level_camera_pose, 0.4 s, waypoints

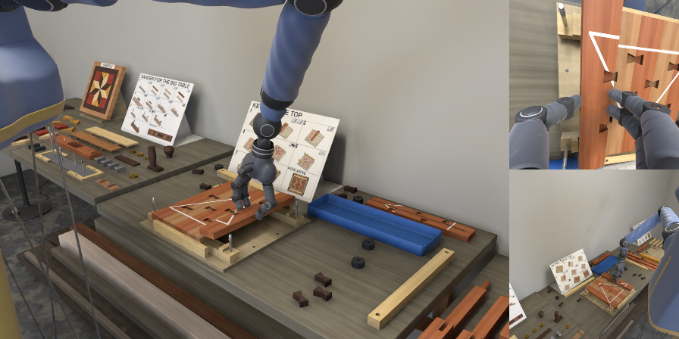R -20 623 1253, -17 98 12, -70 -21 68, 43, tips 0 -31 175, 15 34 179, -15 34 179. Base. Camera 724, -1 37 93, 100 2 0
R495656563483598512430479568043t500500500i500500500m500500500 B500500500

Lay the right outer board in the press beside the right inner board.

R495656563483598512430479568028t500528489i500474491m500474491
